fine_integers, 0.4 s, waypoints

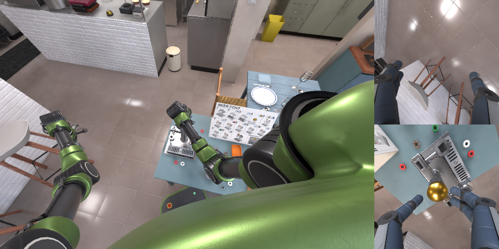R 528 -193 1012, -1 5 -100, -40 92 5, 53, tips 0 -36 146, 12 34 146, -12 34 146. L 688 443 1044, 45 16 -88, -89 4 -45, 126, tips 0 75 145, 12 -74 147, -12 -74 147. Base. Head -23 60. Camera 96 -25 1819, 46 -20 -87, -40 -92 0
52791,-19321,101178,-6351,30715,778,5259,0,-3553,14565,1152,3437,14643,-1151,3396,14638,68789,44278,104391,-18922,18926,-2873,12610,0,7519,14543,1151,-7409,14652,-1152,-7409,14652,0,0,0,-4095,10465

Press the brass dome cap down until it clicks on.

52805,-19261,101243,-6351,30722,780,3441,0,-2352,14572,1152,2237,14643,-1152,2196,14638,68800,44280,104390,-18910,18919,-2875,12610,0,7519,14542,1152,-7410,14652,-1151,-7410,14652,6,4,3,-4095,10465
